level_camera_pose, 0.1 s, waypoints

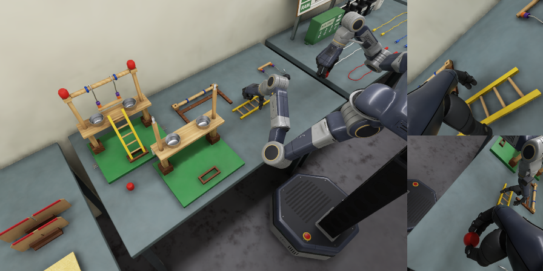R 575 792 942, 19 97 14, -78 24 -58, 23, tips 15 26 124, 23 64 125, 6 64 125, -10 43 56, -22 42 51. L 243 914 878, -1 100 0, 60 0 -80, 86, tips 15 4 125, 24 -97 125, 6 -97 125, -10 -40 66, -22 -39 59. Base. Camera 951, 0 81 59, 100 1 0
R644698485519597514422524442023t500500500i500500500m500500500r500500500l500500500 L561728470499600500560500420086t500500500i500500500m500500500r500500500l500500500 B500500500

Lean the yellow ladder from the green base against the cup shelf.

R644698486520597514422524443008t501512497i499495498m500493497r500499500l500500501 L561734469499600500560500420076t500496500i500507500m500505500 B500499500
